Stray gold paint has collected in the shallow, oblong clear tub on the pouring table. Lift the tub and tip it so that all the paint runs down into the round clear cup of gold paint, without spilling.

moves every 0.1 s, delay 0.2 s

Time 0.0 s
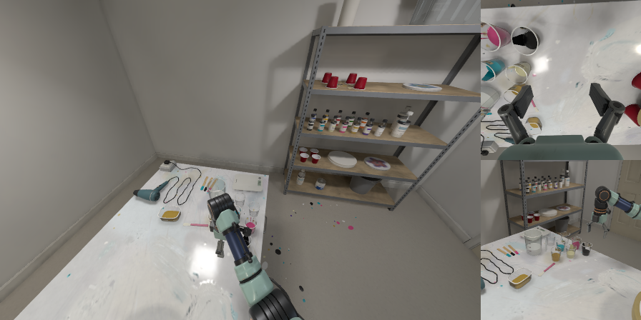C536 R487661332500600500480500402096e523626268 E422536

hold
B501497500
B504490500
B509479500
B514468499
B518459499
B521451499
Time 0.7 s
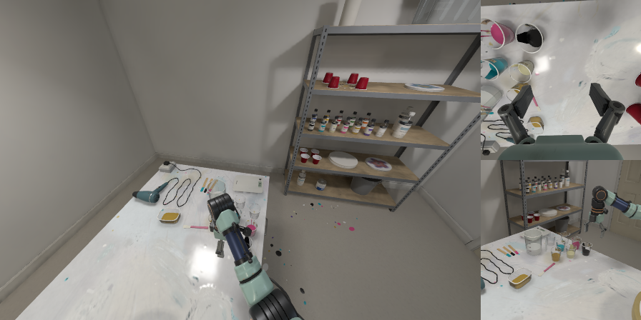C536 R483669334500600500479500402096e518634270 E422536

B524445499
B526439499
B528436499
B528434498
B528436498
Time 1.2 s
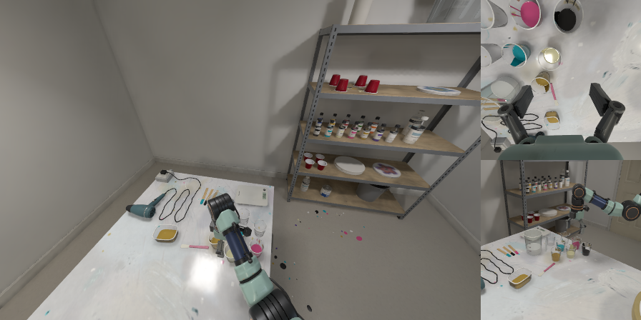C536 R483667337500600500480500402096e520632270 E422536

B527438499
B525443499
B522449499
B519455499
B515465499
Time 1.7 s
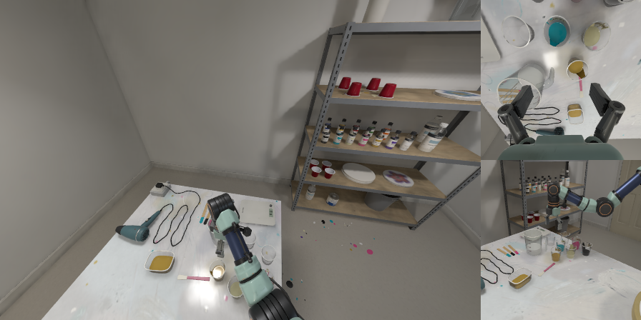C536 R483666336500600500480500402096e520631269 E422536

B511474499
B506486500
hold
hold
hold
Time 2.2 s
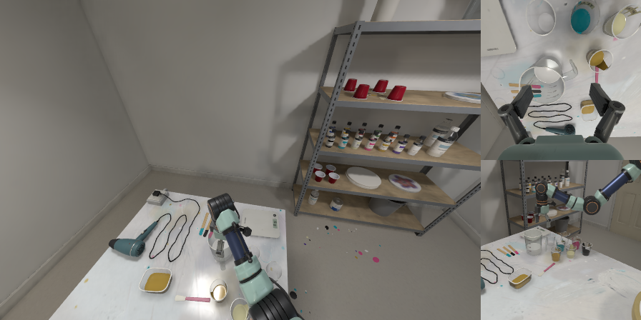C536 R484667331500600500480500402096e520631267 E422536

hold
hold
E505505
E526524
E558552
E590581
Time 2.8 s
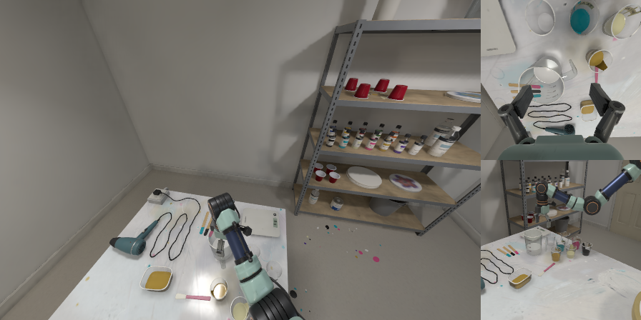C537 R484667331500600500479500402096e520631267 E422537

E610598
E608597
E585576
hold
hold
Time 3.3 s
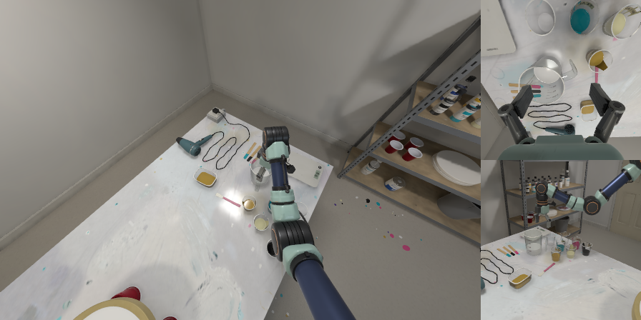C558 R530657332500600500442500419096e538622260 E449560

hold
hold
hold
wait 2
R496500501501503501500
R492500503502506501500
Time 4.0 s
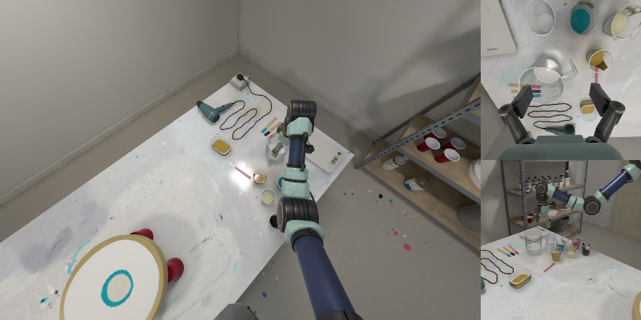C567 R546657332500600500429500430096e541622259 E456567

R484500505503512503500
R478500508504517505500
R470500511505524507500
R464501513505529509500
R462501513505532511500
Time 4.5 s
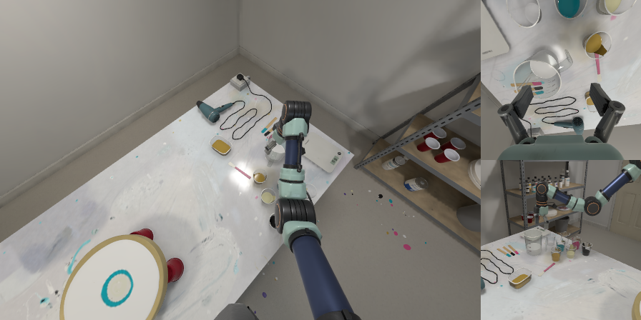C567 R539657334495600505416499446096e539622258 E456567

R462501513504534513500
R463502513503534515500
R465503512501533516500
R467503511500533517500
R467502511499533517500
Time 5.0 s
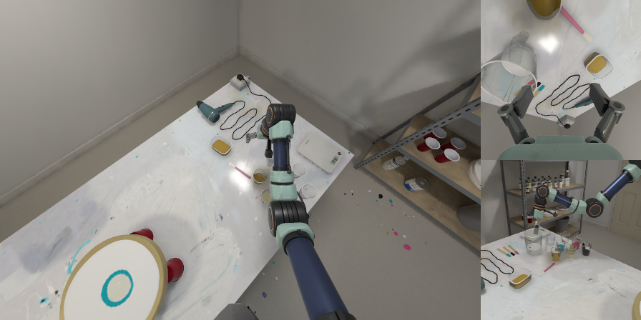C567 R520658341481597518402481499096e534623257 E456567

R470503510498532518500
R471504510497532519500
R473504509495532520500
R474504509494531520500
R476504509493530521500
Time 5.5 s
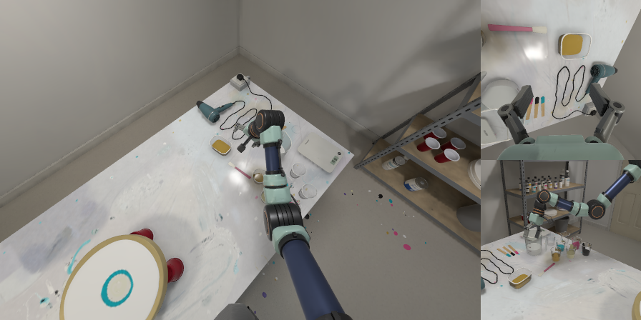C567 R504659346466590529427456553096e531625255 E456567

R477505508492529521500
R479505507491529522500
R480505507490528522500
R481505507489527522500
R482505507488527522500
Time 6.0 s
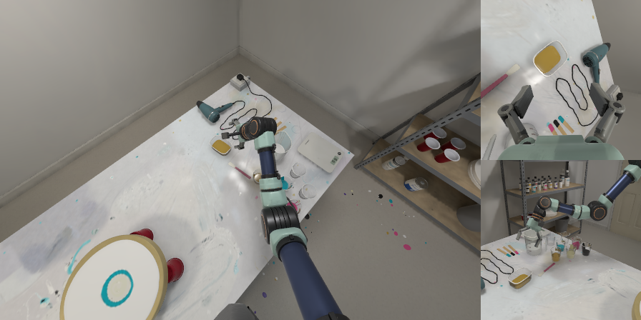C567 R492662350453580538483450585096e529626253 E456567

R483506505488525522500
R485506505488524522500
R487506504488522520500
R490505504489519518500
R492504503491515515500
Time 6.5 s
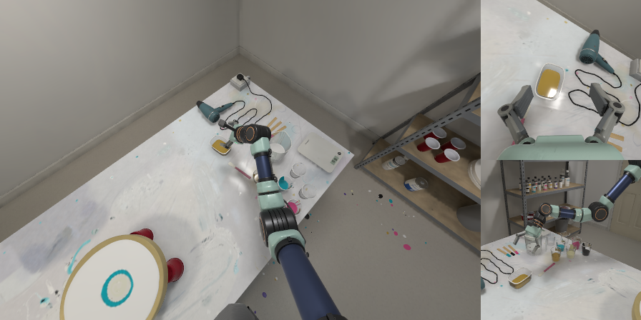C567 R483664353443569545539474588096e528627252 E456567

R494503502492512513500
R495503501495509509500
R497502501497506506500
R498501500498503503500
hold
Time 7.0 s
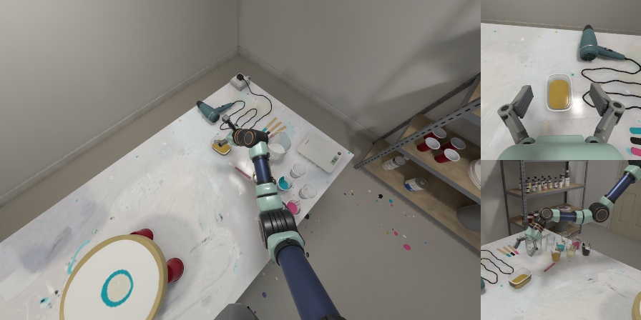C567 R479666354439562550562497579096e528628250 E456567

hold
R500500500500500500500
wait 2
R500502500
R500508500e500508500
R500516500e500517500
R500524500e500523500
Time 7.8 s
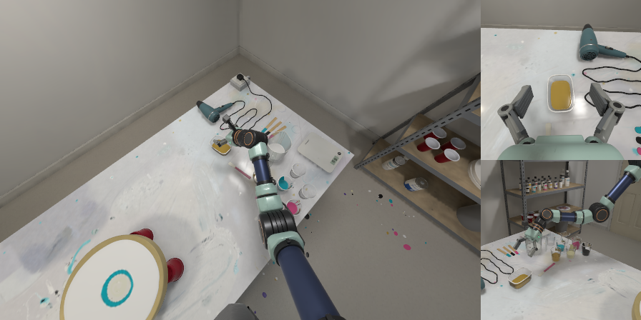C567 R479667354439562550563500578096e528628250 E456567

R500528500e500522501
R500527500e500521500
R500522500e500521500
R500521500e500522500
R500521500e500522500
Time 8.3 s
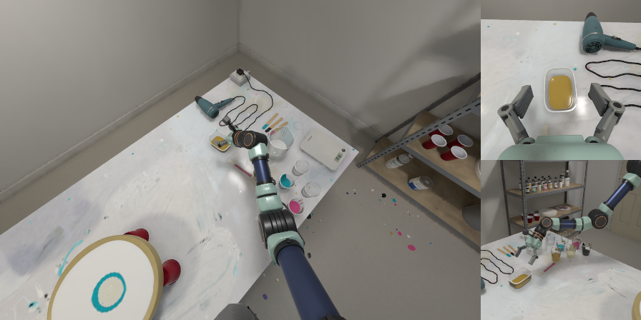C567 R479668354439562550563500577096e527627250 E456567

R500519500e500522500
R500513500e500521500
hold
hold
hold
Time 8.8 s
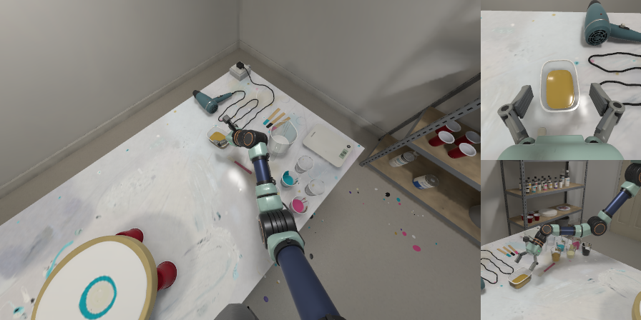C567 R478666354440562551564500577096e525626250 E456567

hold
R500501500
R499501501
R495501503
R491504505500499500500
R489513507500498500500
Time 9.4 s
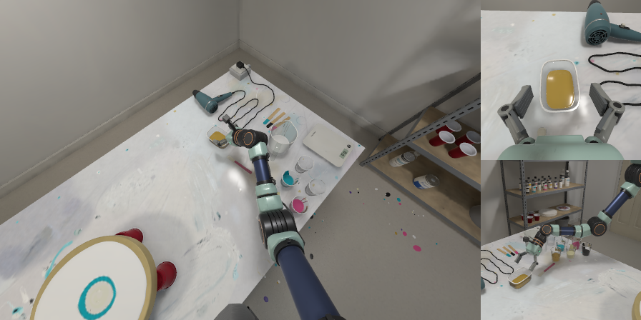C567 R478665354440562550564500577096e525626250 E456567

R491522507500497500500
R494526504
R498524501
R500520499
R501514500
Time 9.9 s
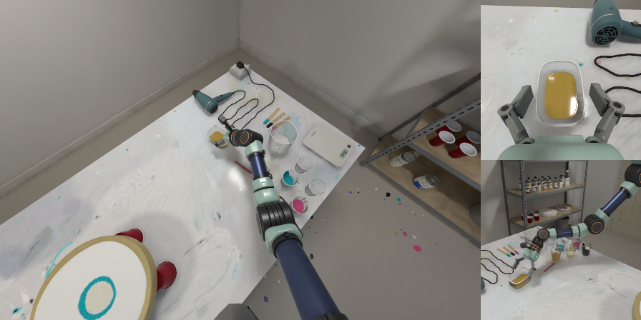C567 R474672358438562548561500579096e523622255 E456567

R501507500
R500503500
R500502500
hold
hold
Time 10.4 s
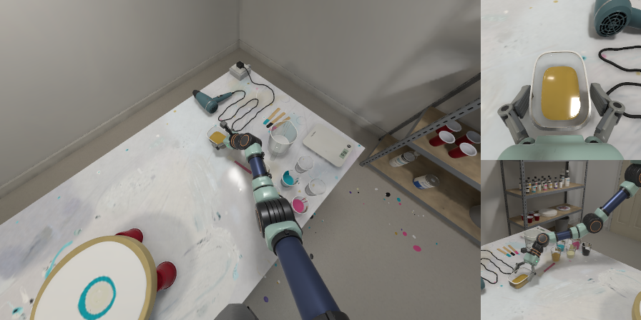C567 R474678357438562549562500579096e523620257 E456567

R500500499500500500482
hold
hold
hold
hold
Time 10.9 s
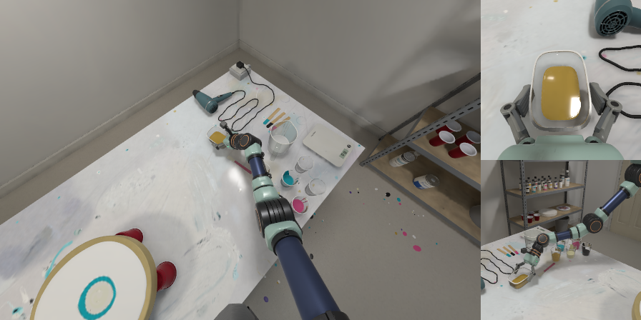C567 R474679357438562549562500579088e523620257 E456567

hold
hold
hold
R500497500
R500492500
R501483500
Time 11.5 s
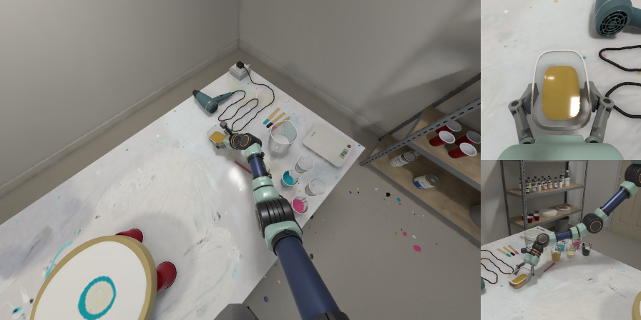C567 R474678357438562549562500579080e523620257 E456567

R503474498
R507465495500501500500
R511460491500502500500
R518456486500503500500
R524456480500503501500
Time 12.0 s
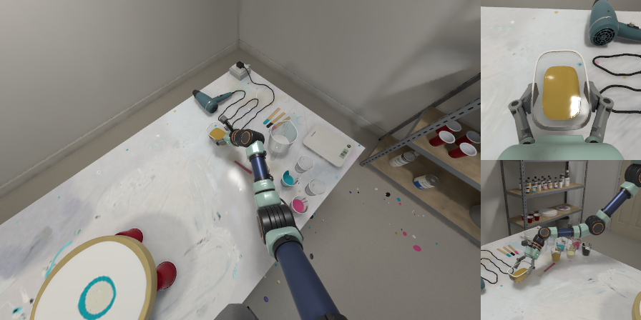C567 R476666356439562549562500578080e524624253 E456567

R530459475500503501500
R534464472500504500500
R536470470500504500500
R539474468500504500500
R542480466499505500500
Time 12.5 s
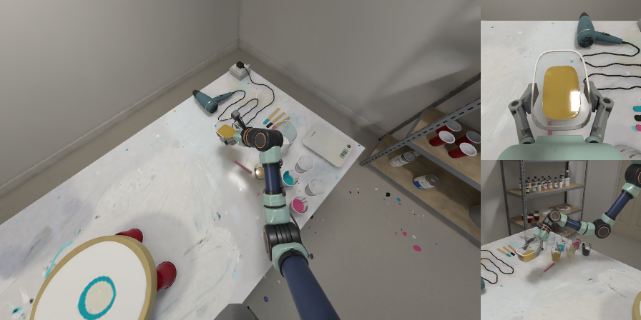C567 R490646344442562553568499574080e529632241 E456567

R542484465499505500500
R543488464500505498500
R544491464500505496500
R544496464500505493500
R544500464500505489500
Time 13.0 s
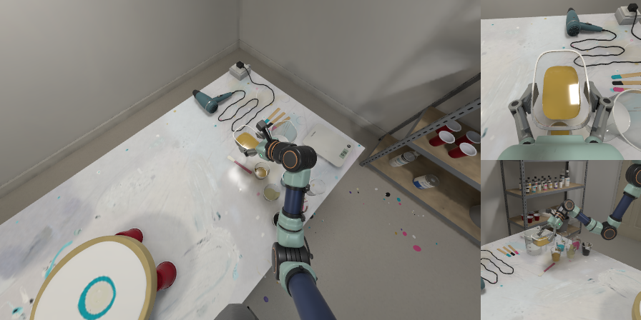C567 R511636326449563559574498567080e535638227 E456567

R543505465500505486500
R542509466499505485500
R536515472499505486500
R529518478499504487500
R519519485499503490500
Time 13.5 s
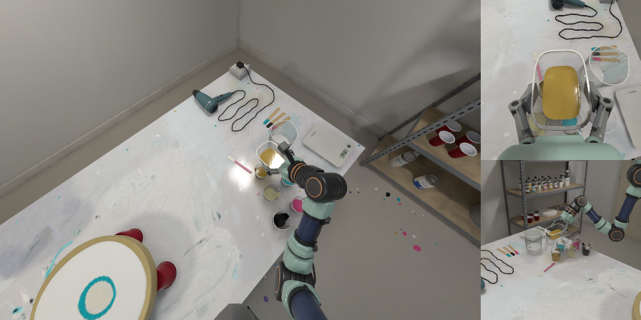C567 R533638308468571562578482560080e537641213 E456567

R511517492499503494500
R505512497
R502506499
hold
hold
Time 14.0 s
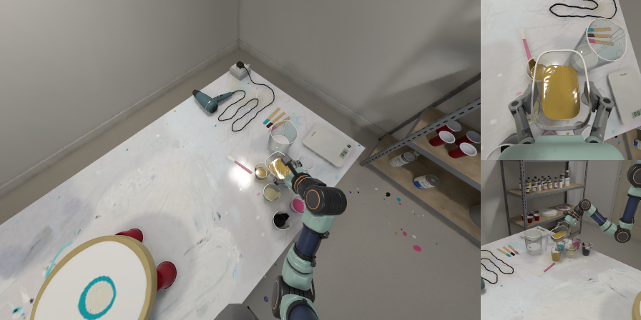C567 R540646302480575563578474557080e535642203 E456567

hold
hold
hold
hold
hold
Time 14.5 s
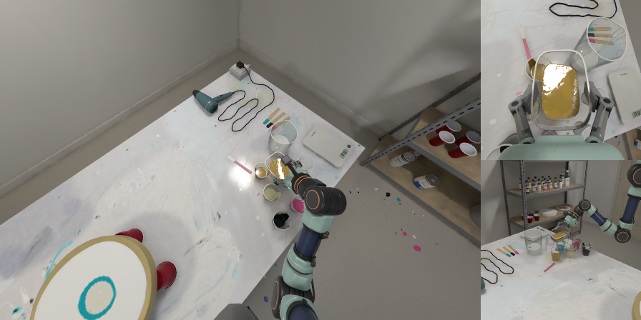C567 R540646302480575563578474557080e535642203 E456567

hold
hold
hold
R500500500500500498500
R499499500500500495500
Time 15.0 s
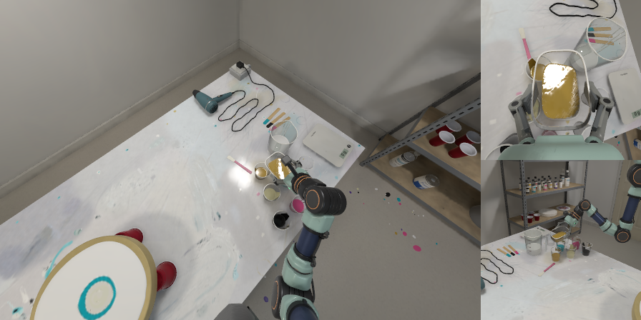C567 R540646302480575563578474557080e535642203 E456567

R499498500499500491500
R499497500499500488500
R499498500498500484500
R498499499498500481500
R497500500498500480500
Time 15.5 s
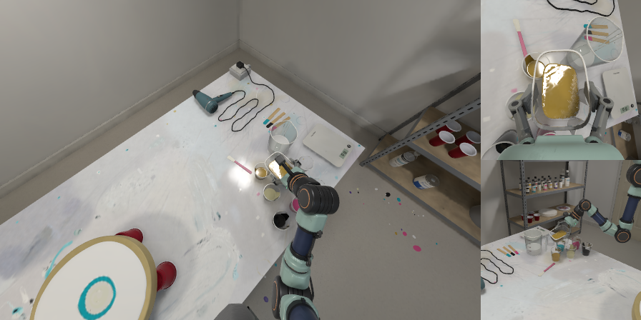C567 R540645302490578562574464557080e534642204 E456567

R497502499498500480500
R495503500498500481500
R494504500498500481500
R494503501499500482500
R494502501499500484500
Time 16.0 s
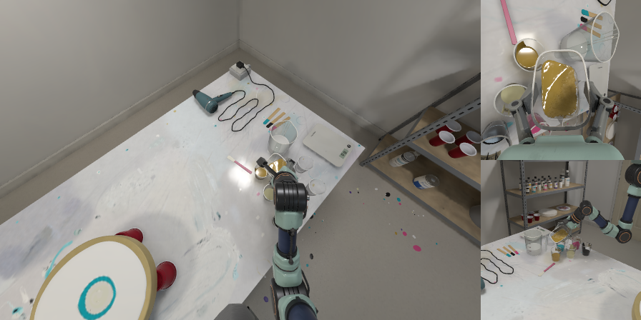C567 R538646302518579559557443559080e533642204 E456567

R494501500499500486500
R494501501499500487500
R495501500499500488500
R494501501499500488500
R494501500498500488500
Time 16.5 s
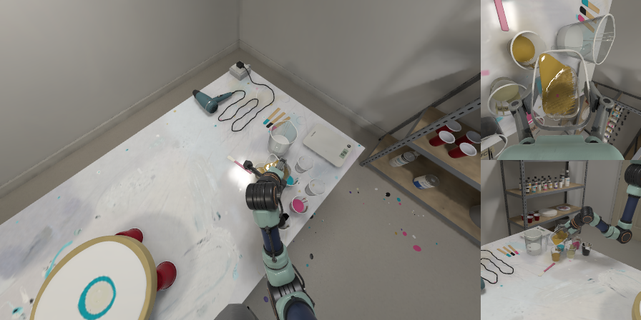C567 R535647302539572557540431560080e532642205 E456567

R494501501498500488500
R494500501499500488500
R494500501499500488500
R493499500499500488500
R494499500499500488500
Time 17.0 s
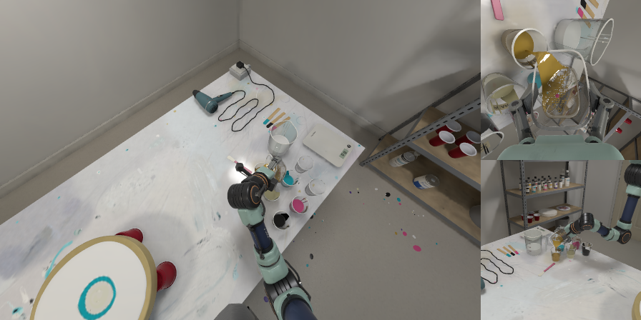C567 R532647303554564555524425562080e530642207 E456567

R493499501499500488500
R493499501499500488500
R493499501499500488500
R494499500499500489500
R495499500499500490500
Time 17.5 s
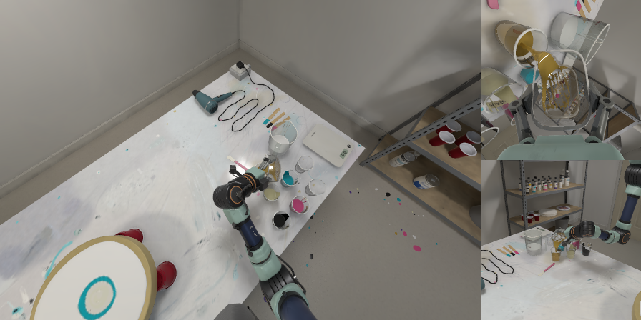C567 R529647303566552554508423564080e527642209 E456567

R495499501499500491500
R495500501499500491500
R494500501499500491500
R495500500499500492500
R496500500499500493500
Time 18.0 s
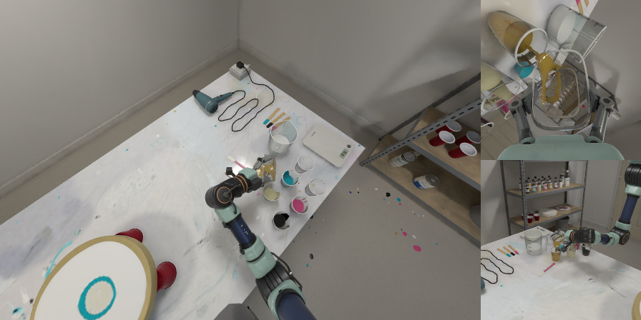C567 R526646303574540553495424565080e525641211 E456567

R497500500499500493500
R496500500500500494500
R496500501500500495500
R497500501499500495500
R498500500499500495500
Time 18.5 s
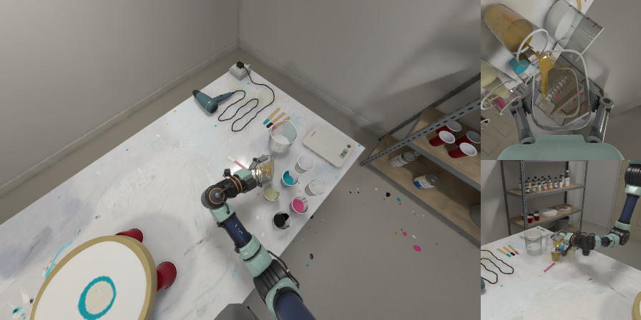C567 R524646303579531553485426566080e524641213 E456567

R498500500500500496500
R498500500500500496500
R498500500500500497500
R498501500500500497500
R499500500500500497500
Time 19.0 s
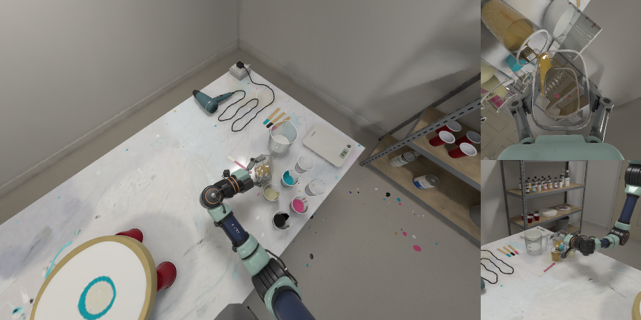C567 R523646304581526552480428567080e522641213 E456567

R499500501499500497500
R499500500
R498500500500500498500
R499500500500500498500
R499500500500500498500
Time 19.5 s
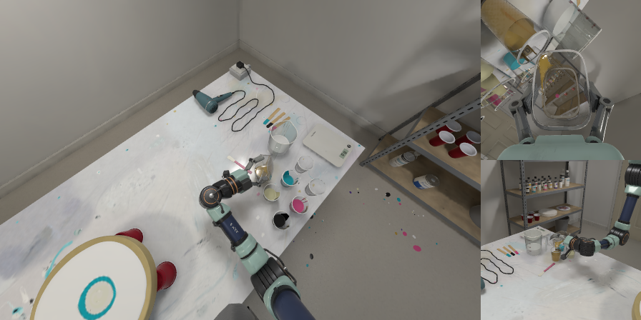C567 R522647304582523552477430567080e522640214 E456567

R499500500500500498500
R499501500500500498500
R499501501500500498500
R499500501500500498500
R499500500500500498500
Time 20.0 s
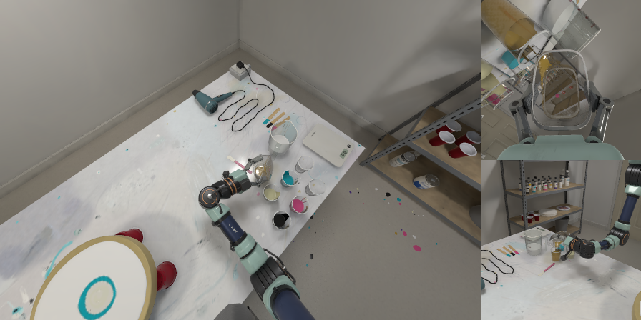C567 R521647304583519552474431567080e521640214 E456567

R499500500499500498500
R499500500499500498500
R499500500
R499501500500500498500
R499500500
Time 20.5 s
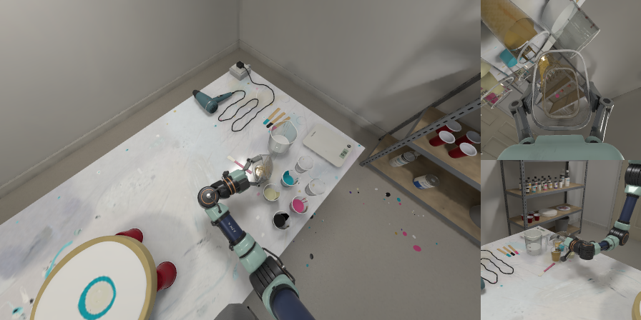C567 R521647304584517552472432568080e521640215 E456567

R499500500500500498500
R499500500
R499500500500500498500
R499500500
R499501500500500499500
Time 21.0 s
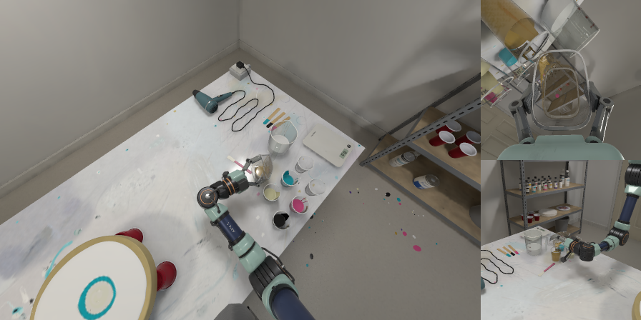C567 R520647304584515552470433568080e520640215 E456567

R499500500500500499500
R499500500500500498500
hold
R499500500500500499500
R499500500500500499500
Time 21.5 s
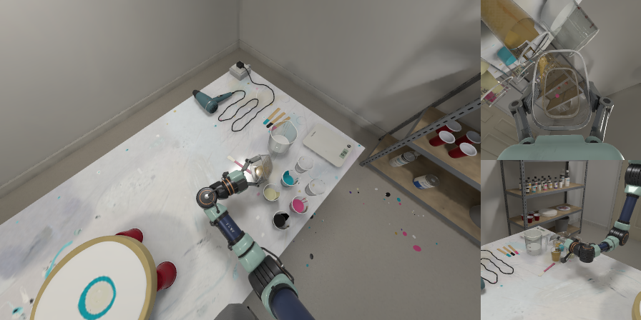C567 R520647304585512552468434568080e520640215 E456567

hold
R500500500500500499500
R499500501
R499500501499500499500
hold
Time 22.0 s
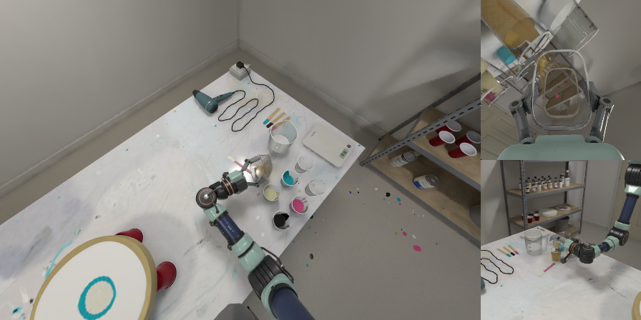C567 R520647304585511552467434568080e520640215 E456567

hold
hold
hold
hold
hold
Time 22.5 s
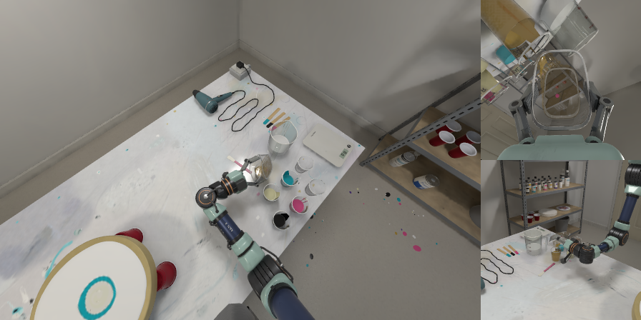C567 R519647304585511552466435568080e520640216 E456567

hold
hold
hold
R500500500500500499500
hold
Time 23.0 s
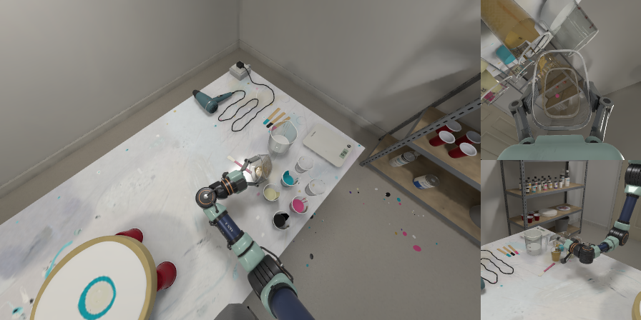C567 R519647304585511552466435568080e520640216 E456567

R499501500500500498500
hold
R499500500500500498500
hold
R499500500500500498500
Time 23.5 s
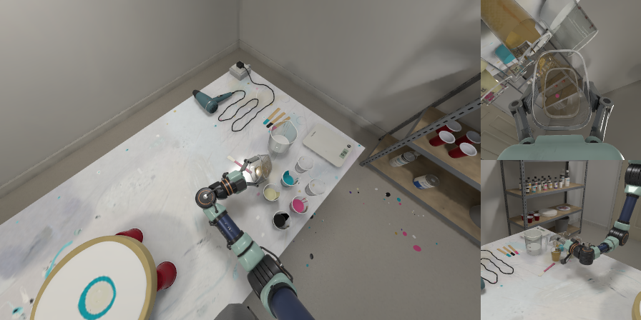C567 R519647304585509552465436568080e519640216 E456567

hold
R499501500500500498500
hold
R499500500500500498500
R499500500
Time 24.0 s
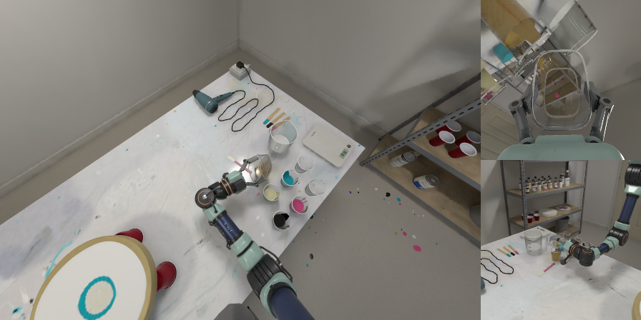C567 R519648304585506552463437568080e519640216 E456567

hold
hold
hold
hold
hold
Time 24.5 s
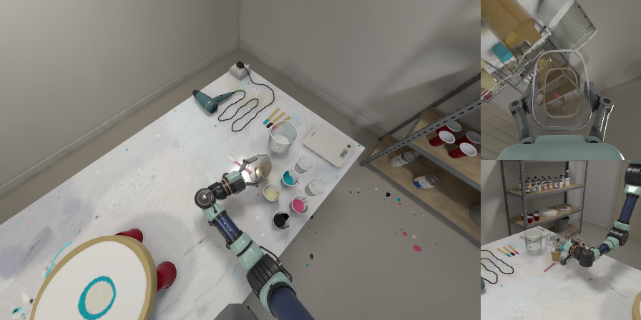C567 R518648304585505552462438568080e519640216 E456567

hold
hold
hold
hold
hold
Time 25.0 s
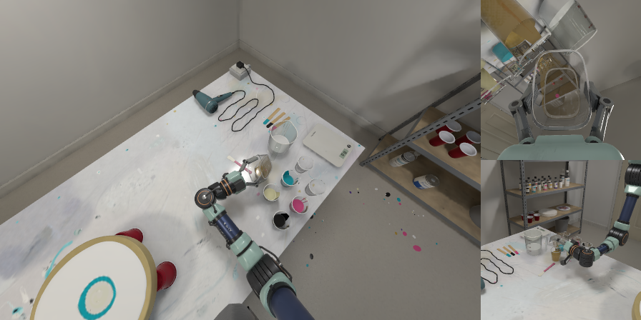C567 R518648304585505552462438568080e519640216 E456567

R501500500500500501500
R502499500500500503500
R504498500500500506500
R505498500501500510500
R507498499502500514500
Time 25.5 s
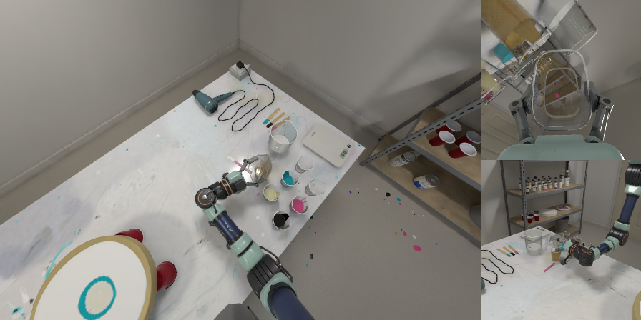C567 R519647304585507552464437568080e519640216 E456567

R509498499502500518500
R512498499502500521500
R514499499502500524500
R516500498503500527500
R517501498503500529500
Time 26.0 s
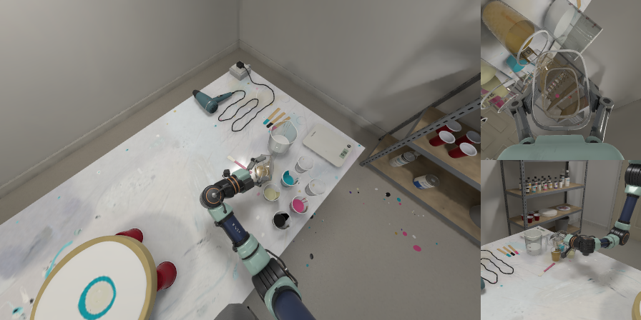C567 R524646304579531552485427566080e523641213 E456567

R517501498503500529500
R516499499503500529500
R513495500503499529500
R510490503503499530500
R505485506502498530500
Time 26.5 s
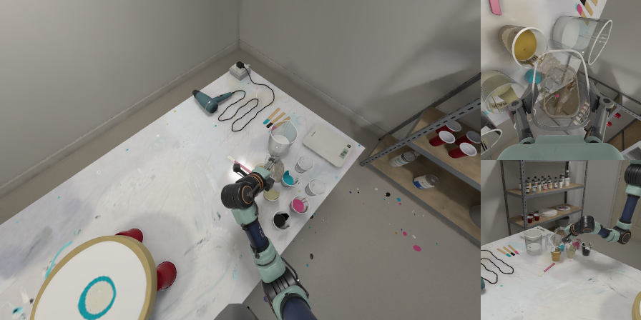C567 R531647303558560555520424563080e529642208 E456567

R500482509502498530500
R494480513502497529500
R489480517502496530500
R482481522501495530500
R476483526501495530500
